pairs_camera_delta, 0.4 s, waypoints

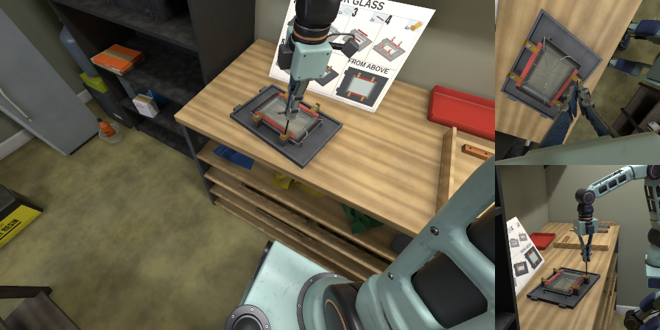R 113 -140 524, 0 53 85, 15 84 -53, 4. Base. Head 30 58. Camera 1393, 0 -53 -85

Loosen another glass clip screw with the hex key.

position x=+0 y=+0 z=+0 rotation rx=+0.2 ry=-26.1 rz=-42.0 grip=-4 | base forward=+0 left=+0 turn_left=+0.0
